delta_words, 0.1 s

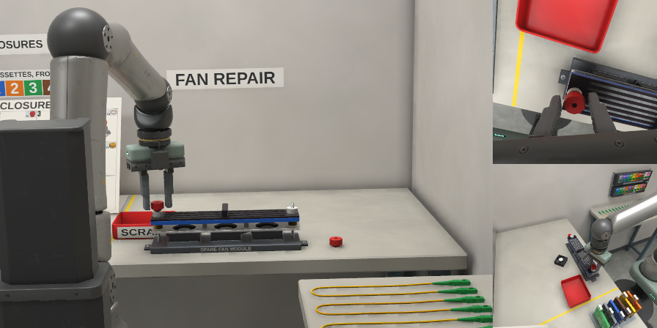R -191 404 1626, 0 100 0, 94 0 35, 35. Camera 501, 0 20 98, 100 2 0

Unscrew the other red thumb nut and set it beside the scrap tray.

R right 0 cw 3
